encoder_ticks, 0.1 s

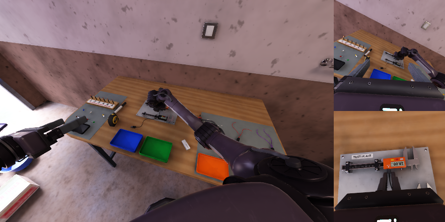R joints 46 13 -29 61 -43 -80 -80, 688 -206 27, 36 -30 -88, -63 -78 0, 11. L joints -2 56 29 142 -61 -5 -71, 459 177 324, 71 -61 -35, -52 -79 33, 110. Torso joints 736. Camera 130 -29 609, 64 -26 -72, -37 -93 0
2573,2199,1713,2740,1554,1133,1141,11,2020,2687,2373,3668,1350,1996,1235,110,736

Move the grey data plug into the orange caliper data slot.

2576,2199,1711,2733,1556,1136,1139,0,2021,2687,2372,3667,1351,1996,1235,110,736
